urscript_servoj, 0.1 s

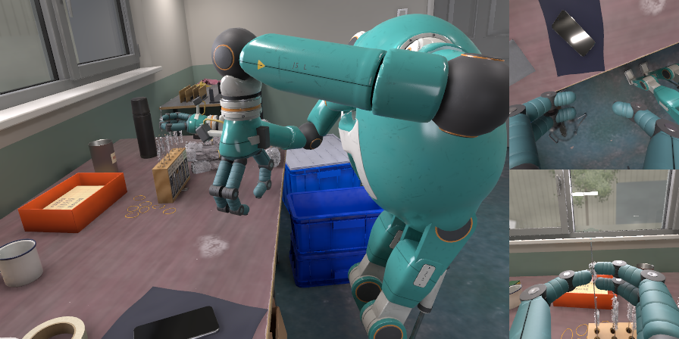R joints 40 17 -22 98 -46 -44 152, 674 -155 1014, 99 -8 11, -8 -100 1, 3, tips 0 -12 129, 12 9 131, -12 9 131. L joints 33 91 -6 109 96 -100 89, 386 437 999, 2 -1 -100, -50 -87 0, 46, tips 0 32 130, 12 -31 131, -12 -31 131. Torso joints 464. Base. Camera 345 1010 1273, 5 -94 -35, -100 -2 -8
servoj([0.7048, 0.3035, -0.3854, 1.7020, -0.8039, -0.7672, 2.6484]) # right
rq_move(248) # right
set_thumb([0.000, -0.012, 0.129]) # right
set_index([0.012, 0.009, 0.131]) # right
set_middle([-0.012, 0.009, 0.131]) # right
servoj([0.5738, 1.5924, -0.1098, 1.9043, 1.6680, -1.7416, 1.5521]) # left
rq_move(162) # left
set_thumb([0.000, 0.032, 0.130]) # left
set_index([0.012, -0.031, 0.131]) # left
set_middle([-0.012, -0.031, 0.131]) # left
set_torso([0.464])
set_base([0.000, 0.000, 0.0000])

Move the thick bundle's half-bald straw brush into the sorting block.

servoj([0.6759, 0.2520, -0.3461, 1.6606, -0.8468, -0.7059, 2.6477]) # right
rq_move(255) # right
set_thumb([0.000, -0.006, 0.126]) # right
set_index([0.012, 0.003, 0.128]) # right
set_middle([-0.012, 0.004, 0.128]) # right
servoj([0.5727, 1.5928, -0.1092, 1.9044, 1.6680, -1.7411, 1.5517]) # left
rq_move(163) # left
set_base([0.000, 0.000, -0.0001])
